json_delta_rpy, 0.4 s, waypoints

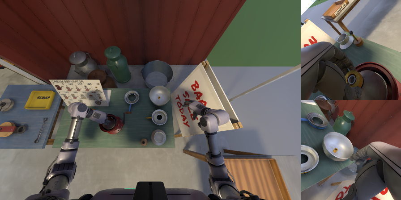R 401 -280 285, 0 0 -100, 87 50 0, 96, tips 15 -12 123, 26 105 124, 5 106 125, -16 106 122, -40 102 103. L 339 349 214, 1 0 -100, 33 95 0, 32, tips 16 -22 124, 23 -70 125, 5 -70 124, -12 -42 56, -28 -40 51. Base. Head 0 69. Camera 216 0 987, 36 0 -93, 0 -100 0

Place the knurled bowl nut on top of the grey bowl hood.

{"right": {"position": {"x": -0.4, "y": 0.1, "z": -0.2}, "rotation": {"roll": 0.1, "pitch": 0.0, "yaw": 0.0}, "thumb": {"thumb_x": 0.0, "thumb_y": 0.1, "thumb_z": 0.0}, "index": {"index_x": 0.0, "index_y": -0.1, "index_z": 0.0}, "middle": {"middle_x": 0.0, "middle_y": -0.1, "middle_z": 0.0}, "ring": {"ring_x": 0.0, "ring_y": -0.1, "ring_z": 0.0}}, "left": {"position": {"x": -0.4, "y": -0.9, "z": -1.0}, "rotation": {"roll": 0.0, "pitch": 0.4, "yaw": -0.6}, "grip": 0.37, "thumb": {"thumb_x": -0.1, "thumb_y": 1.1, "thumb_z": 0.0}, "index": {"index_x": 0.1, "index_y": -2.1, "index_z": 0.0}, "middle": {"middle_x": 0.0, "middle_y": -2.0, "middle_z": 0.1}, "ring": {"ring_x": 0.1, "ring_y": 0.0, "ring_z": -0.1}, "little": {"little_x": 0.2, "little_y": -0.1, "little_z": -0.1}}, "head": {"pan": -0.1, "tilt": 0.0}}
